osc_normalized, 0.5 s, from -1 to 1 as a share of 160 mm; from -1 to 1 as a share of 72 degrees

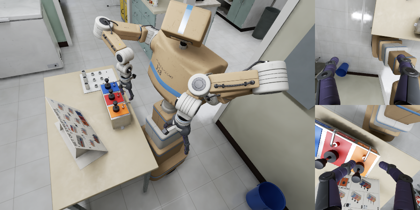R 282 -139 256, 0 0 -100, -26 97 0, 51, tips 0 -34 146, 0 33 146. L 286 334 443, 0 0 -100, 0 -100 0, 126, tips 0 74 146, 0 -74 147. Base. Camera 601 535 1093, -42 -47 -78, -82 57 10

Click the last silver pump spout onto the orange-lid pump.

[-0.065, 0.012, 0.029, -0.001, -0.009, -0.001, 0.18, 0.000, 0.000, 0.000, 0.000, 0.000, 0.000, 0.001, 0.001, 0.000, 0.000, 0.000, 0.000, -1.00, 0.000, 0.000, 0.000, 0.000, 0.000, 0.000, 0.000, 0.000, 0.000]
